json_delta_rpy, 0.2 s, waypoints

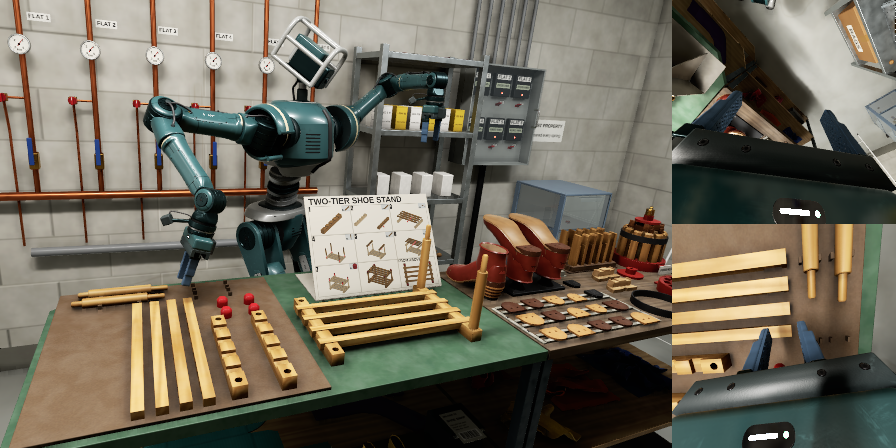R 145 -624 87, -15 -29 -95, -88 47 0, 37. L 390 334 417, 0 0 -100, 0 100 0, 110. Base. Camera 1024 -1352 578, -50 82 -28, 84 53 7

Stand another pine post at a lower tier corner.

{"right": {"position": {"x": -45.0, "y": -36.3, "z": -3.5}, "rotation": {"roll": -7.8, "pitch": 3.9, "yaw": -2.8}}, "left": {"position": {"x": 0.3, "y": 0.0, "z": -0.4}}, "base": {"forward": 0.1, "left": 0.1, "turn_left": 0.0}}
